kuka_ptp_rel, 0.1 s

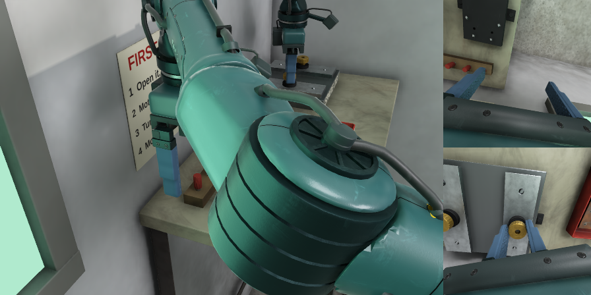R joints -49 143 18 62 -40 74 156, 542 -443 916, 0 0 -100, -34 94 0, 31. L joints 114 18 -97 71 111 -98 53, 521 82 1000, 0 0 -100, 0 100 0, 110. Torso joints 267. Base. Camera 284 493 1317, 37 -76 -53, -91 -41 -3

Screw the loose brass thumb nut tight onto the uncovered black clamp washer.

R: GRIP(43.9)
